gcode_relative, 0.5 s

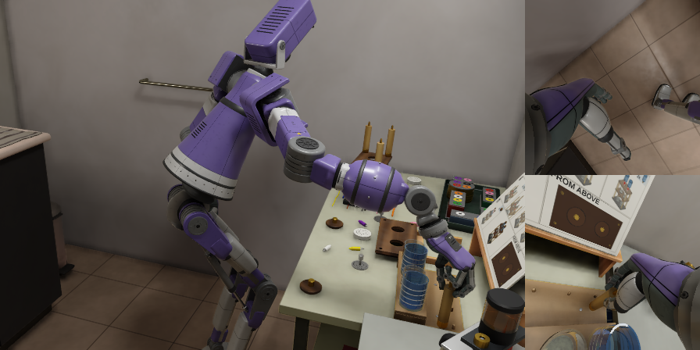R 254 -791 875, 0 0 -100, 44 -90 0, 16, tips 15 29 124, 24 58 126, 6 63 125, -10 40 59. L 17 365 485, -53 -61 -59, -30 -52 80, 96, tips 15 12 123, 21 -106 124, 4 -106 125, -13 -107 122. Base. Camera -553 -1482 1512, 38 85 -37, 92 -39 5

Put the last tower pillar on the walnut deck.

T1 G91 G1 X0.0 Y0.1 Z38.0 A0.0 B0.0 C0.0 S1.2
T1 M100 (ring) 0.0 0.9 -1.6
